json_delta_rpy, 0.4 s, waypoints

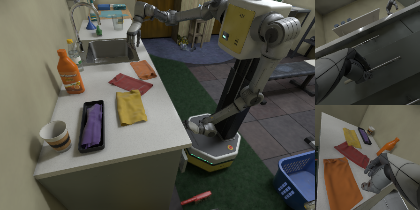R 652 -271 1072, -1 0 -100, 72 69 -1, 30, tips 15 28 135, 25 74 136, 6 74 136, -11 74 132. L 480 163 662, 85 -28 -46, -47 1 -88, 0, tips 17 -43 134, 24 -60 135, 5 -56 134, -11 -55 131. Base. Camera 826 815 1505, -23 -72 -66, -96 28 3

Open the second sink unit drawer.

{"right": {"position": {"x": -0.7, "y": 0.1, "z": 0.4}, "thumb": {"thumb_x": -0.4, "thumb_y": -0.7, "thumb_z": 0.1}, "index": {"index_x": 0.0, "index_y": -0.2, "index_z": 0.0}, "middle": {"middle_x": 0.0, "middle_y": 0.1, "middle_z": 0.0}, "ring": {"ring_x": 0.0, "ring_y": 0.2, "ring_z": 0.1}}, "left": {"position": {"x": -152.9, "y": 1.6, "z": 4.6}, "rotation": {"roll": 0.1, "pitch": -0.4, "yaw": 0.2}, "thumb": {"thumb_x": 3.0, "thumb_y": -29.2, "thumb_z": -14.0}, "index": {"index_x": -2.4, "index_y": 16.2, "index_z": -7.7}, "middle": {"middle_x": 0.2, "middle_y": 5.3, "middle_z": -2.5}, "ring": {"ring_x": 0.1, "ring_y": 3.9, "ring_z": -1.7}}, "base": {"forward": -0.1, "left": 0.0, "turn_left": 0.0}}
